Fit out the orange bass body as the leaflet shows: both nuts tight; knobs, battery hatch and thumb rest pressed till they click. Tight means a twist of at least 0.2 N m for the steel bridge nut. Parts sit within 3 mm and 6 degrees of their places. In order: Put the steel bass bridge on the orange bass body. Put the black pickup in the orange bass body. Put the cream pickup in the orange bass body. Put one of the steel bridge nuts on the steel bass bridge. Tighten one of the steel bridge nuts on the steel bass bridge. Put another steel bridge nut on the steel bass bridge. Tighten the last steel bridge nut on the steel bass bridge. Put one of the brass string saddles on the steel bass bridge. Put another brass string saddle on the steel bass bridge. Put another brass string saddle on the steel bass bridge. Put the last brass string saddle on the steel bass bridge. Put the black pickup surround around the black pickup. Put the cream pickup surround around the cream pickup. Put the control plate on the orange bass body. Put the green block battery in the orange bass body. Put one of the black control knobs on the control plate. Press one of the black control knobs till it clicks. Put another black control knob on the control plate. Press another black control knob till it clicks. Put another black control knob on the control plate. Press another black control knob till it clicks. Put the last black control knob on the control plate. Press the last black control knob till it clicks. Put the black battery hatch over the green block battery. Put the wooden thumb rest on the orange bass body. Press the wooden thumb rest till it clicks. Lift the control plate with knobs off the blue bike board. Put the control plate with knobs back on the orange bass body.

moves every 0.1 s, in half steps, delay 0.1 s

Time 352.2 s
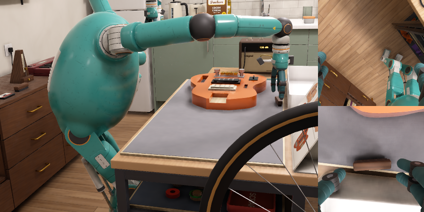C517 R607603615500600502509498600076t500453646i512546647m488546647e534538594 L489569809500600500548500412126t500575645i512426647m488426647e414507808

R501530504t500500499i500500499m500500499
R500526502t500505500i500496500m500496500
R500516502t500499500i500499500m500499500
Rm500500501
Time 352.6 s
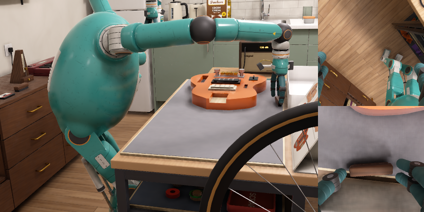C517 R607609615500600503508497600072t500455645i512544646m488544646e535541594 L489569809500600500548500412126t500575645i512426647m488426647e414507808

R500500500t500498500i500501500m500501500
Rt500504500i500496500m500496500
Ri500495500
Rt500505500i500495500m500495500
